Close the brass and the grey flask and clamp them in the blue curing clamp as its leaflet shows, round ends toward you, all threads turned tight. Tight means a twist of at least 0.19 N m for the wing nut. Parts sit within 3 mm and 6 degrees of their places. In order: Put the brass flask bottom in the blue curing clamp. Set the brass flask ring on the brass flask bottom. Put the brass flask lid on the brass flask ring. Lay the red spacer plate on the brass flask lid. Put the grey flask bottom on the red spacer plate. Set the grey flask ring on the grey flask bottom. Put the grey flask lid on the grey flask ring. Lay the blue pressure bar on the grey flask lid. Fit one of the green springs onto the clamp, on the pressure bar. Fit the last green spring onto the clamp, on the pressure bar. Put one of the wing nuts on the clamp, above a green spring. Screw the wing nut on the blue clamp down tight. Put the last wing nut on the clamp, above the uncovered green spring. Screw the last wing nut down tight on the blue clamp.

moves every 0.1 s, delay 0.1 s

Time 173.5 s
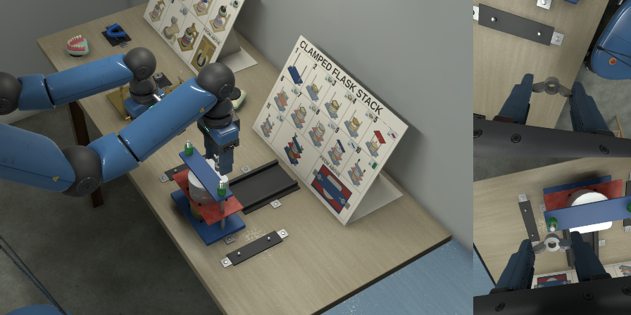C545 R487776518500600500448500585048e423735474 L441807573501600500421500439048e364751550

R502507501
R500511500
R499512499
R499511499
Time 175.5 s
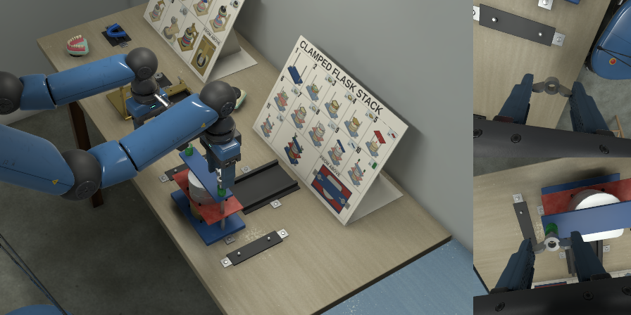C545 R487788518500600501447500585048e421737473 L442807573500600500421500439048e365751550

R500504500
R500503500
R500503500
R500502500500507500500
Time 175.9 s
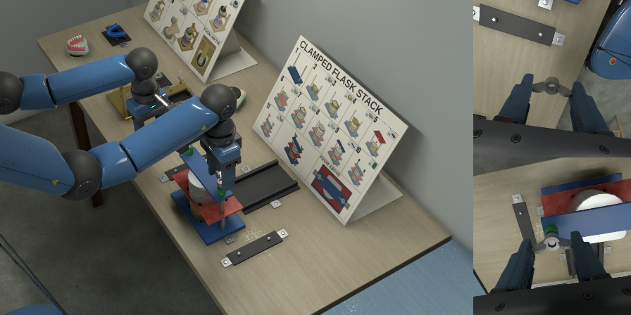C545 R488789518500600501447500585048e421737473 L442807573500600500421500439048e365751550

R500502500500523500500
R500502500500536501500
R500502500500540501500
R500502500500541500500
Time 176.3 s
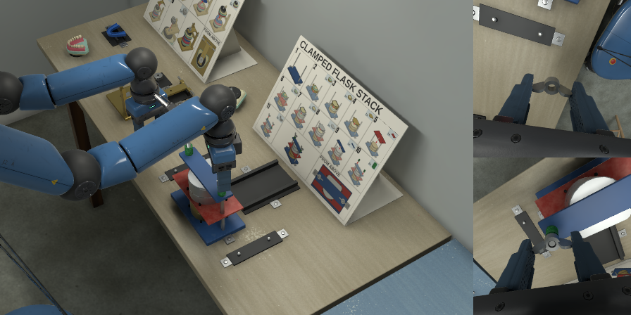C545 R487790518500600500490500600048e421737473 L442807573500600500421500439048e365751550

R500502500500541500500
R501502500500541500500
R501502500500541500500
R501502500500535500500
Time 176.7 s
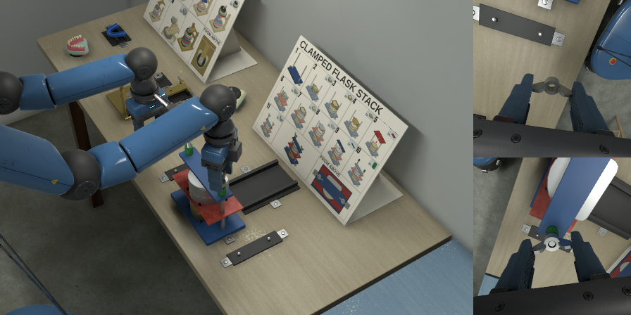C545 R487790518500600500550500587048e421737473 L441807573501600500421500439048e365751550

R500502500500519500500
R500501500500506500500
hold
hold
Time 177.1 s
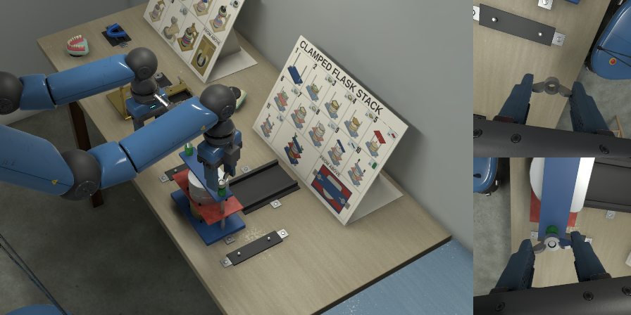C545 R487790518500600500564500576048e421737473 L442807573500600500421500439048e365751550

R500500500
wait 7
R500500500500500500513
hold
hold
hold
hold
hold
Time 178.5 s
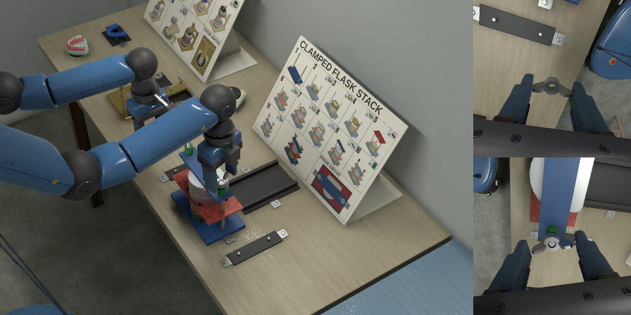C545 R487790518500600500564500577061e421737473 L442807573500600500421500439048e365751550

R499499501
R491499507
R481500512
R473500502
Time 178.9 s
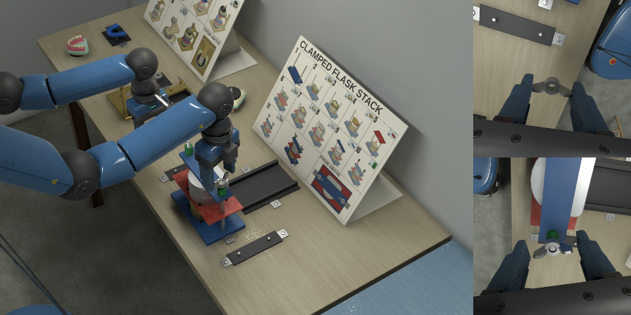C545 R483790521500600500564500577061e419738474 L442807573500600500421500439048e365751550

R471499487500499500500
R492500486500493501500
R519500493500486501500
R531500489500483500500
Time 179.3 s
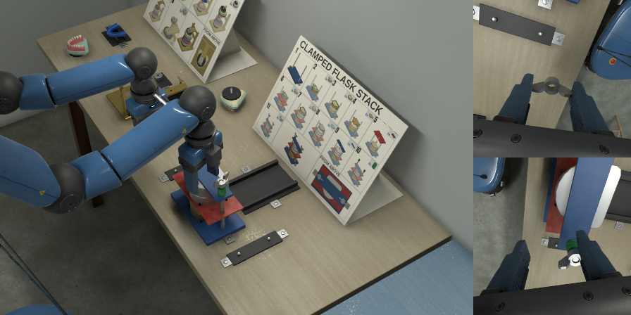C545 R480790517500600500556500583061e416741471 L441807573501600500421500439048e365751550

R529501480500482500500
R526501476500483500500
R523499477500483500500
R506499479500482499500
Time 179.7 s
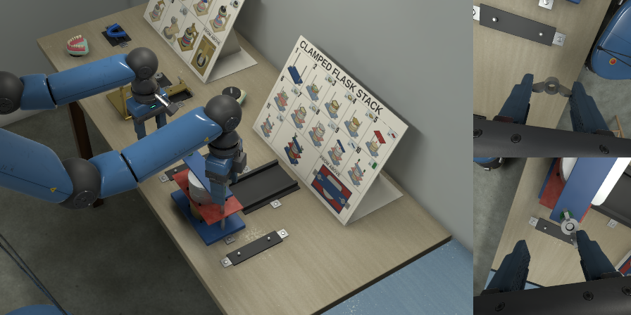C545 R492790508499600501531500595062e423738469 L442807573500600500421500439048e365751550

R488499482500483499500
R477500493499483500500
R476500506499482500500
R477500512500482500500
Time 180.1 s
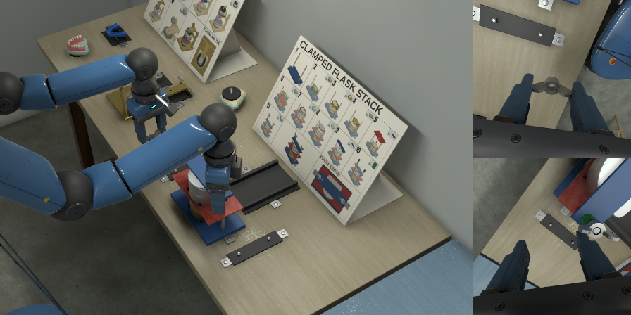C545 R485790505500600500505500600061e416743466 L442807573500600500421500439048e365751550

R481500514500482500500
R497500518500482501500
R515499523500482501500
R528499517500482500500
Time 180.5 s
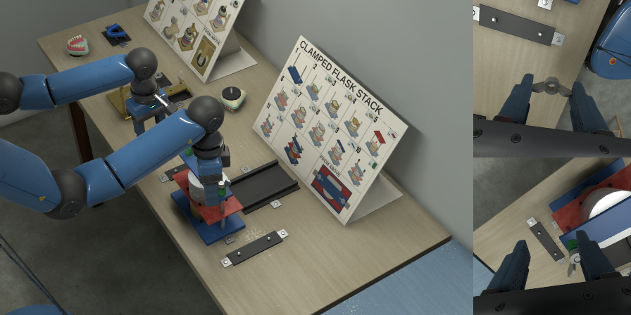C545 R484790512500600500477500597061e417741469 L441807573501600500421500439048e365751550

R534499507500483500500
R536499502501483499500
R532499500501483499500
R518499490500483500500
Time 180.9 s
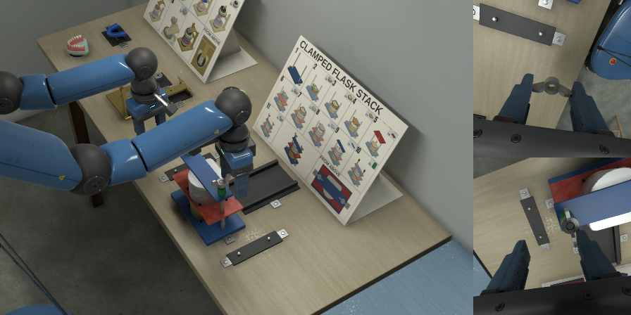C545 R498790515500600500452500588062e429730474 L442807573500600500421500439048e365751550

R505499479500483500500
R490500480500482499500
R479500486500482499500
R475500490500483500500
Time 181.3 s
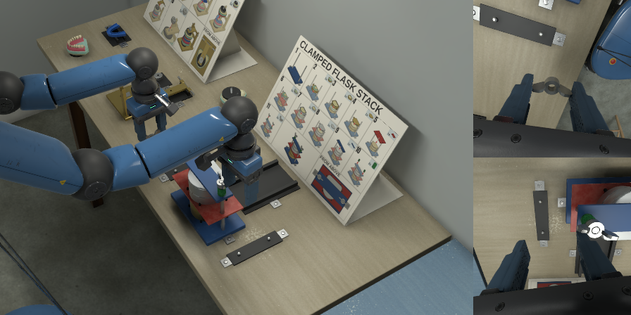C545 R496790508500600500430500571061e425736469 L442807573500600500421500439048e365751550

R477500495500483500500
R485500510500482500500
R493500526499482501500
R506500532499482501500
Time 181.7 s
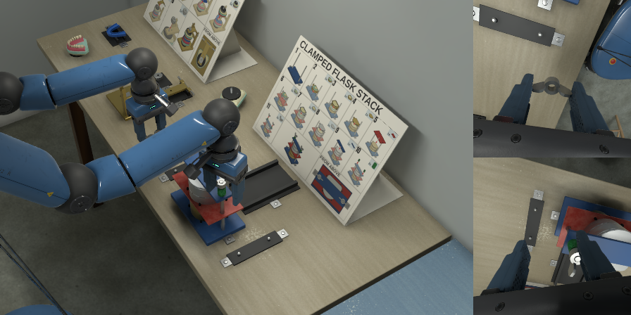C545 R489790511500600500413500550061e421738470 L442807573500600500421500439048e365751550

R518500531500482500500
R523499529501483500500
R522498525501483500500
R520499508501483499500
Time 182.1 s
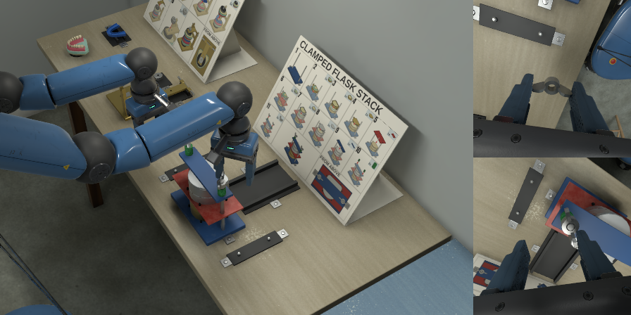C545 R497790523499600500403499524062e431725479 L442807573500600500421500439048e365751550

R518499489501483499500
R508499478500482500500
R496499475500482500500
R489500476500483499500
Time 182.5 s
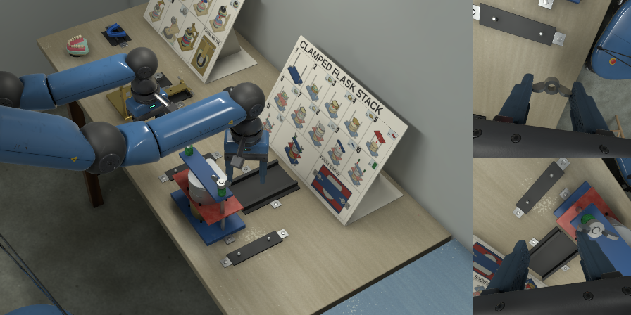C545 R501790517500600500400500497061e432726476 L442807573500600500421500439048e365751550

R487501479500483499500
R482500496500482500500
R476500513499482501500
R481500527499482500500
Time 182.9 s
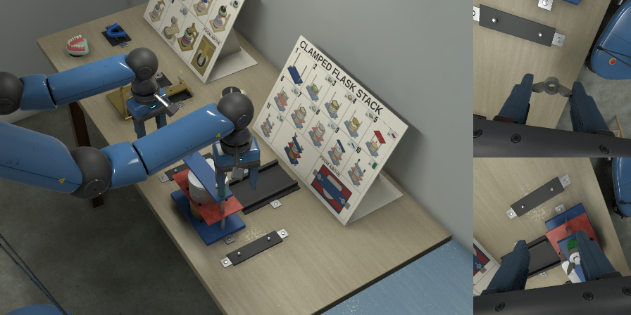C545 R494790514500600500404500471061e425734473 L442807573500600500421500439048e365751550

R490500534500482500500
R495499536500483501500
R497499533500483500500
R508499520500482500500
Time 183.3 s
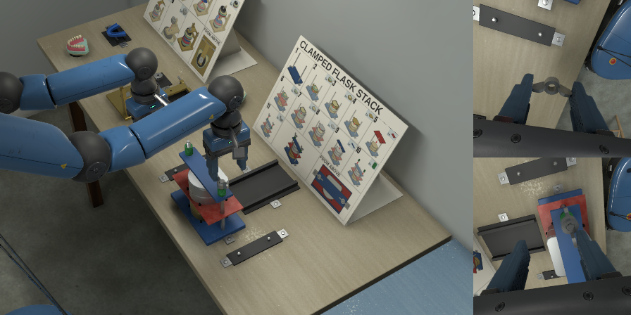C545 R490790529500600500416500446062e427728481 L442807573500600500421500439048e365751550

R520499506501482500500
R521499491501483500500
R514500479500484500500
R510500472500490499500
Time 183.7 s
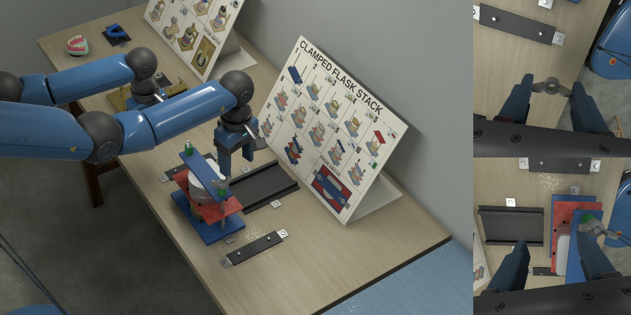C545 R497790527499600500433500426061e432722482 L442807573500600500421500439048e365751550

R507500472500496499500
R493500481
R478500491
R477500493500494500500
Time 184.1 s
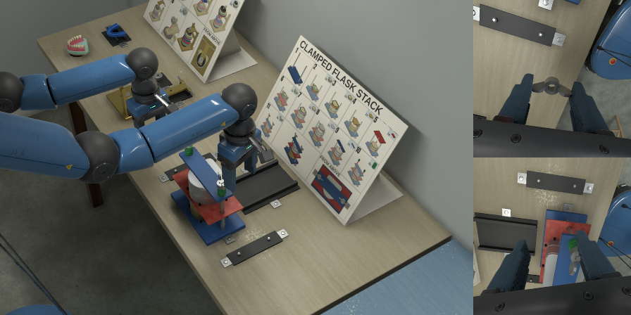C545 R495790519500600500436500423061e427731476 L442807573500600500421500439048e365751550

R483501490500488500500
R486502495500486500500
R486504504500486501500
R491503506500491501500
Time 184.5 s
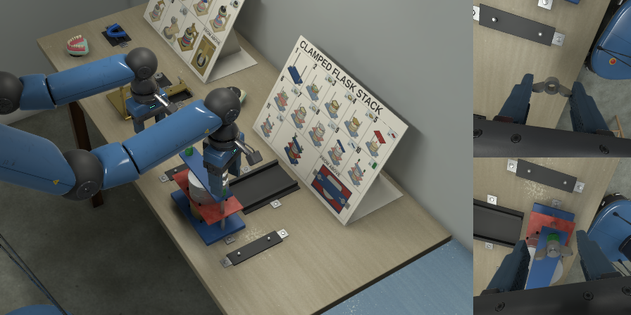C545 R488791517500600501452501412061e422737473 L442807573500600500421500439048e365751550

hold
hold
hold
R499499500500494500500
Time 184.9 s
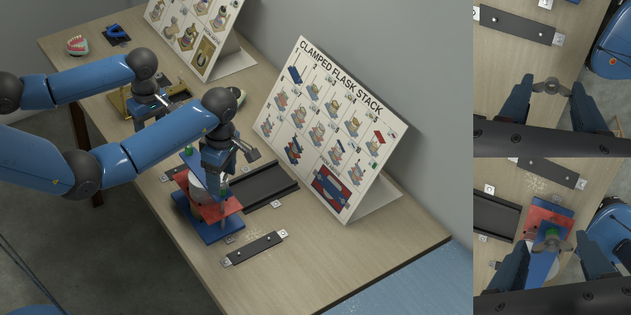C545 R488791518500600500455500411061e421737473 L442807573500600500421500439048e365751550

R499499500500488500500
R500499500500491500500
R500500500
hold
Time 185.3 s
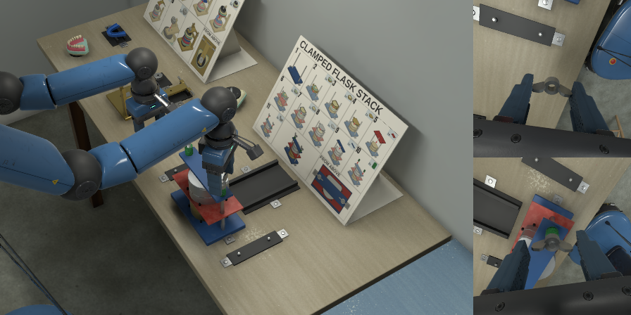C545 R488791518500600500465500406061e421737473 L442807573500600500421500439048e365751550

hold
R500499500500500499479
hold
hold
hold
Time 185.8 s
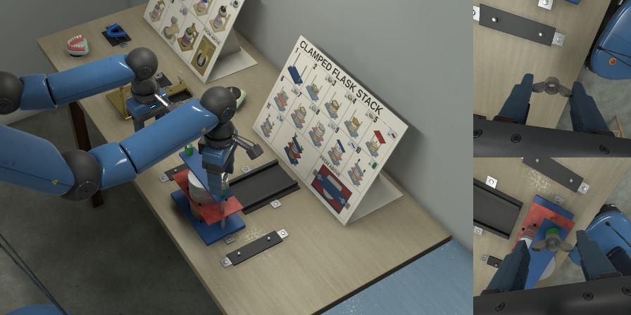C545 R488791518500600500465500406061e421737473 L442807573500600500421500439048e365751550

hold
hold
R500500500500503500500
R500500500500522500500
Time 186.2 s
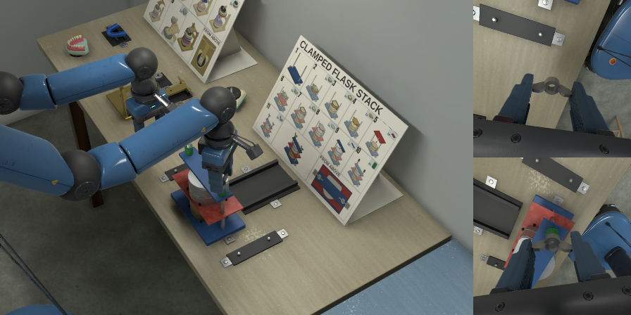C545 R488791518500600500465500406048e421737473 L442807573500600500421500439048e365751550

R500500500500543500490
R500500500500552500500
R500500500500553500500
R500500500500552500500
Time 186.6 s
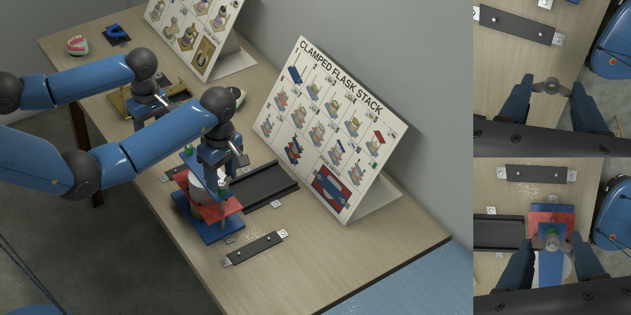C545 R487791518501600500416500445048e421737473 L442807573500600500421500439048e365751550

R500500500500553500500
R500500500500553500500
R500500500500551500500
R500500500500545500500
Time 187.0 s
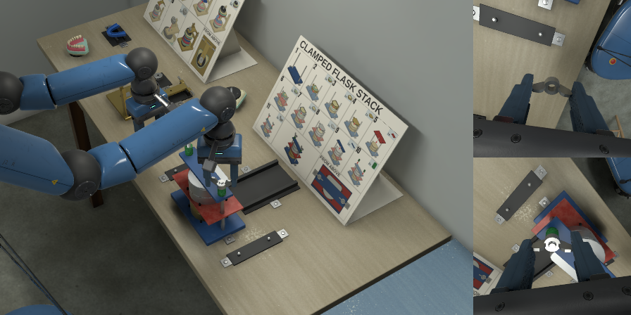C545 R487791518500600500403500522048e421737473 L442807573500600500421500439048e365751550

R500500500501538500500
R500500500501535500500
R500500500500533500500
R500500500500521500500
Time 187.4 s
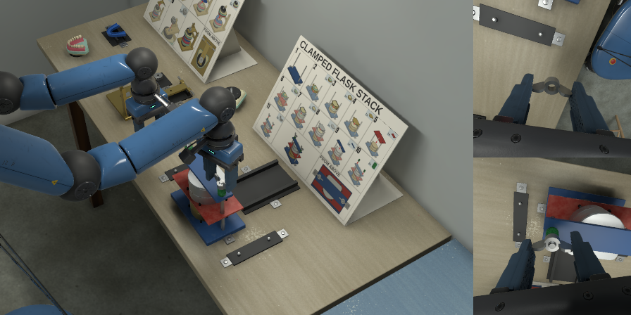C545 R487791518500600500430500572048e421737473 L442807573500600500421500439048e365751550

hold
hold
hold
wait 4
R500500499500502501514
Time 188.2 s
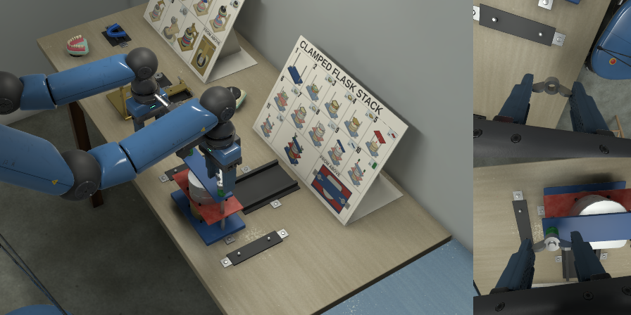C545 R487791518500600500439500579048e421737473 L442807573500600500421500439048e365751550

hold
R500500499500501500500
hold
hold
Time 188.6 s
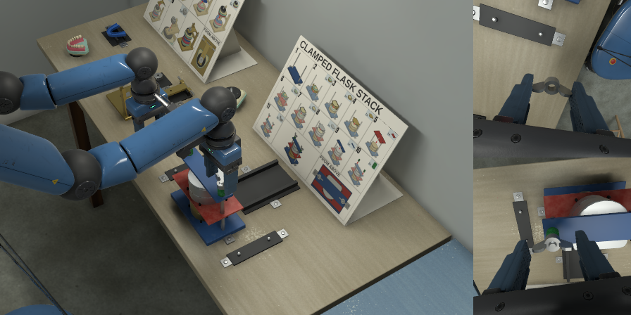C545 R487791518500600500439500580062e421737473 L442807573500600500421500439048e365751550

hold
R500493499501500499500 L502496498500505500500
R501480498502500496500 L506490495500513500500
R506475492506501490500 L512484491500522500500
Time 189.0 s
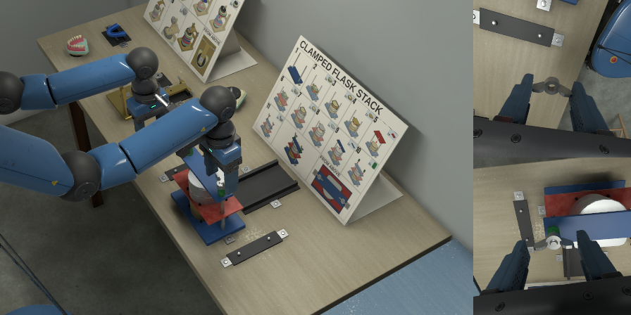C545 R488788517503600501440501580062e420738472 L443805572500600500416500446048e366751550

R512479484512504481500 L516478488500530500500
R516487474516506475500 L519473484500537500500
R519492467517507471500 L522469481500542500500
R521494462516509470500 L522468480500544500500
